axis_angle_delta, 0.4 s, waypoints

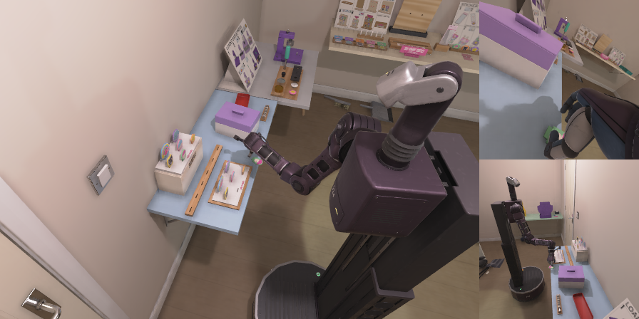R 335 -498 43, 16 -8 -98, -49 -87 0, 21, tips 14 16 90, 14 62 91, 5 36 62, -8 34 55, -18 33 50. Base. Camera 357 442 1019, 3 -67 -74, -100 -9 4

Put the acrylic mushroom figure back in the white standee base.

position: 0.0 -0.1 2.4; rotation: -0.38 0.32 -0.87 0.6; gripper: 2.1; thumb: 0.0 0.0 0.0; index: 0.0 0.0 0.0; middle: 0.0 0.0 0.0; ring: 0.0 0.0 -0.1; little: 0.0 0.0 0.0
base: 0.0 0.0 0.0
